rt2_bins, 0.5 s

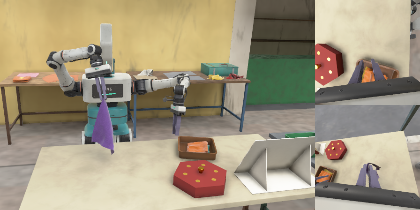R 557 -50 1187, 44 14 -89, -16 -96 -23, 9. L 498 375 937, 18 -9 -98, -98 -8 -18, 30. Base. Camera 2008 -117 1606, -93 23 -30, 23 97 4

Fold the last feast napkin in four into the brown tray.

0 134 131 129 145 133 86 245 128 70 144 106 103 169 183 128 128 128
